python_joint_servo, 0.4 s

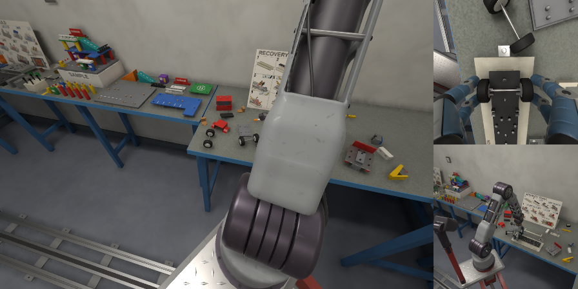R joints 67 36 122 1 22 -8, 455 -420 843, 0 0 -100, 51 -86 0, 87, tips 18 -53 147, 18 51 147, -18 51 147, -18 -53 146. Torso joints 429. Base. Camera 259 133 1400, 48 -48 -73, -71 -70 0
arm.servo_j([1.165, 0.626, 2.136, 0.011, 0.379, -0.143])
arm.gripper.move(0.087)
arm.move_thumb(0.018, -0.053, 0.147)
arm.move_index(0.018, 0.051, 0.147)
arm.move_middle(-0.018, 0.051, 0.147)
arm.move_ring(-0.018, -0.053, 0.146)
torso.move(0.429)
base.move(0.000, 0.000, 0.000)

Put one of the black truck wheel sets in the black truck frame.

arm.servo_j([1.142, 0.534, 2.133, 0.009, 0.473, 0.027])
arm.gripper.move(0.102)
arm.move_thumb(0.018, -0.058, 0.147)
arm.move_index(0.018, 0.059, 0.146)
arm.move_middle(-0.018, 0.059, 0.146)
arm.move_ring(-0.018, -0.060, 0.146)
